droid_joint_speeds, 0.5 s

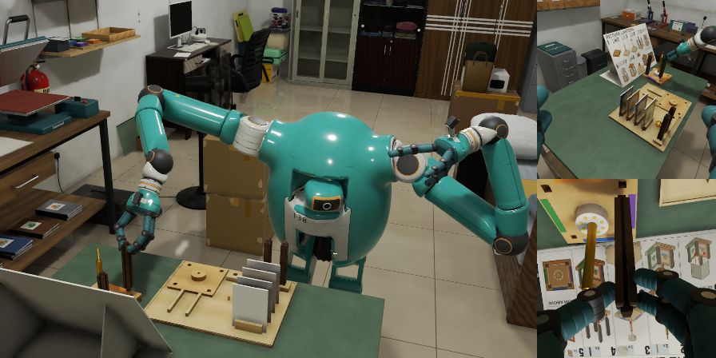R joints 108 109 -103 127 -123 44 154, 504 -404 171, 68 -4 -73, 6 100 0, 13, tips 0 -16 145, 12 14 147, -12 14 147. L joints 34 60 62 142 -60 89 -71, 279 247 414, 59 -75 -29, -78 -62 2, 126, tips 0 75 145, 12 -74 147, -12 -74 147. Torso joints 452. Base. Camera 1492 263 873, -88 -27 -40, -31 95 4

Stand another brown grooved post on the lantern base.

[-0.02, 0.00, -0.01, -0.01, 0.02, -0.04, -0.03, 1.00, 0.000, 0.000, 0.000, 0.000, 0.000, 0.000, 0.000, 0.000, 0.000, 0.00, 0.00, 0.00, 0.00, 0.00, 0.00, 0.00, 0.00, 0.000, 0.000, 0.000, 0.000, 0.000, 0.000, 0.000, 0.000, 0.000, 0.000, 0.000, 0.000, 0.000]
